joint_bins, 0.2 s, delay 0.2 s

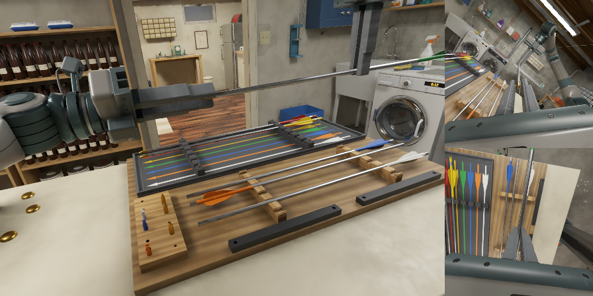R joints 143 60 -125 108 -63 95 143, 503 -400 285, -1 0 -100, -98 21 1, 8. L joints 75 35 -75 97 -20 43 -30, 573 -71 279, -22 -98 0, -64 14 76, 18. Torso joints 712. Base. Camera 202 128 373, 78 -47 -42, -54 -84 -7

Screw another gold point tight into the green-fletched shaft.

128 128 128 128 128 128 128 0 143 129 106 128 154 127 198 36 128 128 128 128
